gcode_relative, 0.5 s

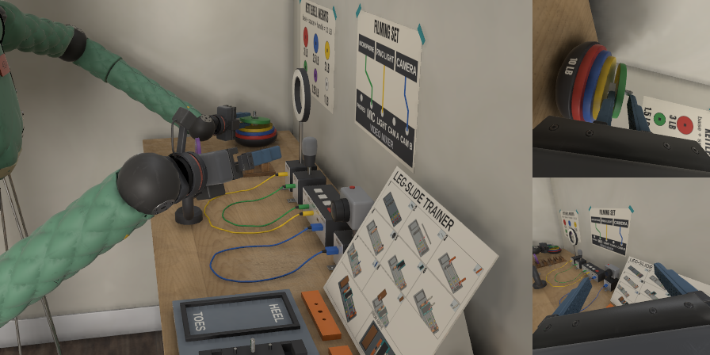R 563 -585 372, 83 56 -7, 55 -77 31, 110. L 877 650 94, 85 52 -7, 6 3 100, 23. Base. Camera 292 -1665 738, 26 91 -34, 96 -28 -1

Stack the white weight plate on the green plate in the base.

T1 G91 G1 X-1.6 Y-0.5 Z0.5
T2 G91 G1 X-66.8 Y-56.6 Z27.0 A-6.0 B19.5 C-1.8 S35.6
